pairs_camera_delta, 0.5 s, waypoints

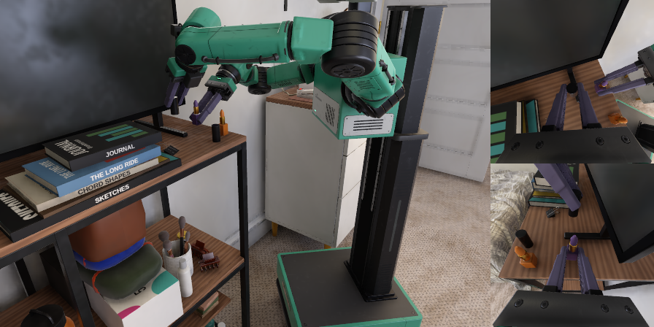R -132 -127 927, -52 80 -29, -75 -27 61, 20. L -180 -158 845, -41 48 78, 76 -29 58, 20. Camera 1219, -2 -90 -43

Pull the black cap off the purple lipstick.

R: position x=+0 y=+14 z=+9 rotation rx=+0.1 ry=+0.0 rz=-0.1 grip=-8 | L: position x=-31 y=+67 z=+0 rotation rx=-0.5 ry=-9.5 rz=-4.7 grip=-8
